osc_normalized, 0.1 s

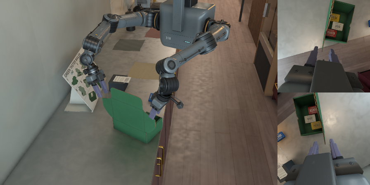R 667 -168 232, 1 38 -93, 100 -4 0, 40. L 681 174 233, -1 -37 -93, -100 4 0, 40. Base. Camera 1597 727 1063, -68 -48 -55, -55 83 -4

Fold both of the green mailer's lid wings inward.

[0.002, 0.035, -0.081, 0.001, 0.009, -0.006, 0.14, 0.001, -0.034, -0.083, 0.001, 0.007, 0.000, 0.15, 0.000, 0.000, 0.000]
